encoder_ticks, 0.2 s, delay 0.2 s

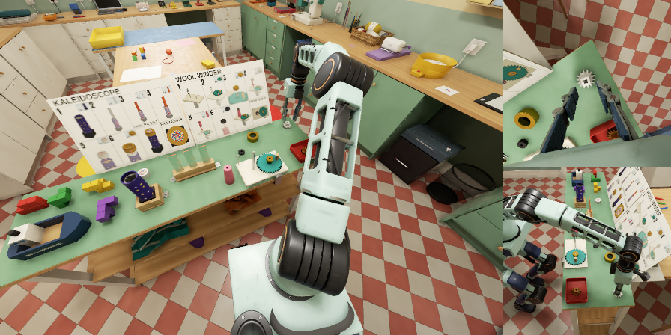R joints 29 56 23 53 -20 75 -7, 651 -214 829, 0 1 -100, -6 -100 -1, 42. Torso joints 224. Camera -7 120 1352, 59 -12 -80, -20 -98 0
2382,2689,2315,2646,1826,2896,1972,42,224

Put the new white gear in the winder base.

2377,2698,2314,2630,1824,2895,1972,42,224
